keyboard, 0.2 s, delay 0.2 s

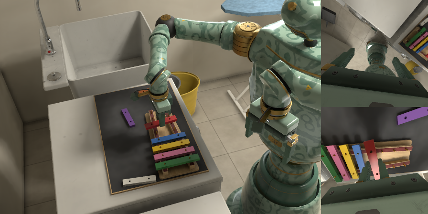R -53 963 986, 0 100 0, -34 0 94, 22. L 235 728 641, 0 100 0, -62 0 79, 110. Base. Camera 1056, -4 67 74, 100 6 0

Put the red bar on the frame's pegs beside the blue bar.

R> d1 f3 s1 e1 x22
